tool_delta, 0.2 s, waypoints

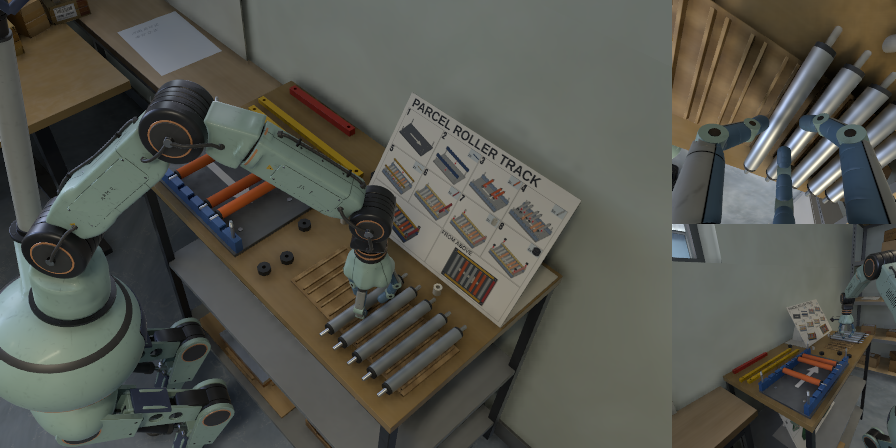R 61 1062 746, 0 100 1, 64 1 -76, 40, tips 0 -28 146, 24 14 147, -24 14 147. Base. Camera 1108, 0 75 66, 100 0 0

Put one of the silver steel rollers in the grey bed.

R500500516500500501499t500500500i500500500m500500500 B500500500
